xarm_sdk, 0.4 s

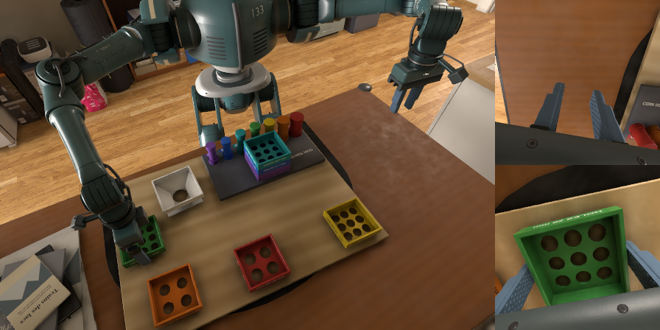R 556 -352 34, 0 0 -100, -98 -22 0, 104. L 424 369 196, 1 1 -100, 10 -100 -1, 33. Base. Camera 913 -119 683, -63 9 -77, 21 98 -5
right.set_servo_cartesian([556.5, -351.8, 33.7, -179.8, 0.0, -77.2])
right.set_gripper_position(805)
left.set_servo_cartesian([424.0, 369.1, 196.4, -179.7, -0.4, 5.5])
left.set_gripper_position(252)
base.move(0.0, 0.0, 0.0)

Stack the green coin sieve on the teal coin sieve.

right.set_servo_cartesian([555.9, -351.3, 41.7, -179.9, 0.0, -76.9])
right.set_gripper_position(693)
base.move(-0.1, -0.1, 0.0)
